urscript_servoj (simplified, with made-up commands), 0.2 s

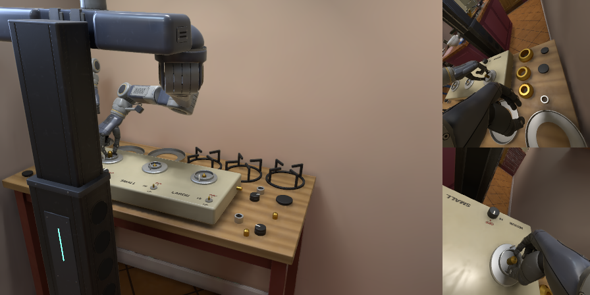R joints -30 64 -71 41 97 -85 -96, 306 218 111, -1 0 -100, -94 34 1, 13, tips 15 27 124, 15 67 125, 7 44 74, -10 41 66, -21 39 60. L joints 51 86 -109 43 112 -99 -159, 473 453 158, 15 8 -99, 85 49 17, 21, tips 15 -29 124, 23 -65 125, 6 -65 126, -10 -40 66, -21 -39 60. Torso joints 664. Base. Camera -706 -613 637, 87 32 -37, 36 -93 3
right: servoj([-0.5232, 1.1245, -1.2342, 0.7095, 1.6859, -1.4820, -1.6812])
right: rq_move(220)
right: set_thumb([0.015, 0.027, 0.124])
right: set_index([0.015, 0.067, 0.125])
right: set_middle([0.007, 0.044, 0.074])
right: set_ring([-0.010, 0.041, 0.066])
right: set_little([-0.021, 0.039, 0.060])
left: servoj([0.8832, 1.5016, -1.9068, 0.7477, 1.9468, -1.7307, -2.7822])
left: rq_move(200)
left: set_thumb([0.015, -0.029, 0.124])
left: set_index([0.023, -0.065, 0.125])
left: set_middle([0.006, -0.065, 0.126])
left: set_ring([-0.010, -0.040, 0.066])
left: set_little([-0.021, -0.039, 0.060])
set_torso([0.664])
set_base([0.000, 0.000, 0.0000])

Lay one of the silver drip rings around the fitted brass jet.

right: servoj([-0.5209, 1.1229, -1.2355, 0.7163, 1.6808, -1.4734, -1.6686])
right: rq_move(222)
right: set_thumb([0.015, 0.029, 0.124])
right: set_index([0.015, 0.064, 0.125])
right: set_middle([0.006, 0.043, 0.074])
right: set_little([-0.021, 0.039, 0.059])
left: servoj([0.8836, 1.5013, -1.9068, 0.7460, 1.9468, -1.7311, -2.7842])
left: rq_move(199)
left: set_index([0.023, -0.065, 0.126])
